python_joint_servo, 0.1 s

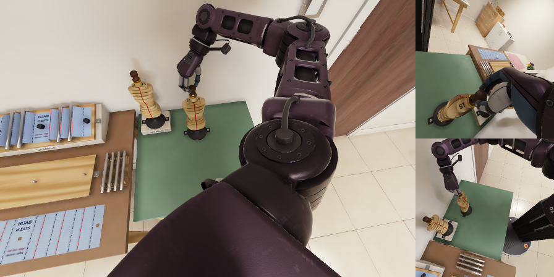R joints 68 75 -73 82 122 -79 -83, 429 -357 303, -1 0 -100, 10 99 0, 21, tips 13 23 104, 20 57 105, 6 56 104, -9 35 47, -18 35 42. Torso joints 767. Base. Head -49 61. Camera 94 -54 730, 32 -37 -87, -76 -65 0
arm.servo_j([1.191, 1.313, -1.275, 1.439, 2.129, -1.377, -1.443])
arm.gripper.move(0.021)
arm.move_thumb(0.013, 0.023, 0.104)
arm.move_index(0.020, 0.057, 0.105)
arm.move_middle(0.006, 0.056, 0.104)
arm.move_ring(-0.009, 0.035, 0.047)
arm.move_little(-0.018, 0.035, 0.042)
torso.move(0.767)
base.move(0.000, 0.000, 0.000)
head.move(-0.858, 1.058)

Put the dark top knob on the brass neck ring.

arm.servo_j([1.181, 1.310, -1.277, 1.435, 2.129, -1.368, -1.451])
arm.gripper.move(0.006)
arm.move_thumb(0.014, 0.035, 0.101)
arm.move_index(0.019, 0.050, 0.103)
arm.move_middle(0.005, 0.051, 0.103)
arm.move_ring(-0.009, 0.035, 0.048)
head.move(-0.857, 1.058)
